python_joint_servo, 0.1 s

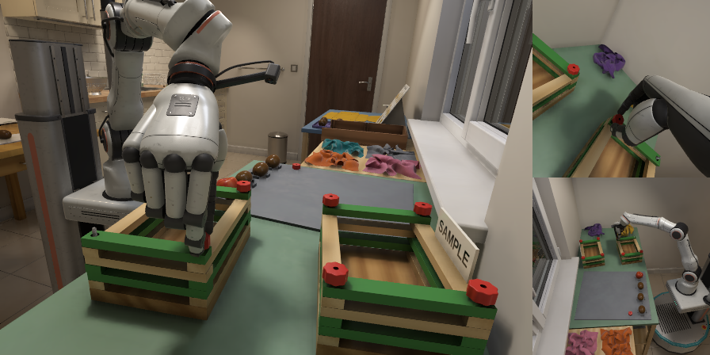R joints 44 24 76 -42 60 30, 531 -540 132, 1 0 -100, 19 -98 0, 12, tips 24 44 176, 22 91 178, 9 64 99, -14 59 88, -31 57 79. Torso joints 348. Base. Camera 689 -908 347, -18 93 -32, 98 20 4
arm.servo_j([0.773, 0.418, 1.324, -0.733, 1.045, 0.525])
arm.gripper.move(0.012)
arm.move_thumb(0.024, 0.044, 0.176)
arm.move_index(0.022, 0.091, 0.178)
arm.move_middle(0.009, 0.064, 0.099)
arm.move_ring(-0.014, 0.059, 0.088)
arm.move_little(-0.031, 0.057, 0.079)
torso.move(0.348)
base.move(0.000, 0.000, 0.000)

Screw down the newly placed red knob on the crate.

arm.servo_j([0.773, 0.419, 1.323, -0.733, 1.047, 0.523])
arm.gripper.move(0.016)
arm.move_thumb(0.016, 0.041, 0.176)
arm.move_index(0.028, 0.092, 0.177)
arm.move_middle(0.009, 0.064, 0.098)
arm.move_little(-0.031, 0.058, 0.079)
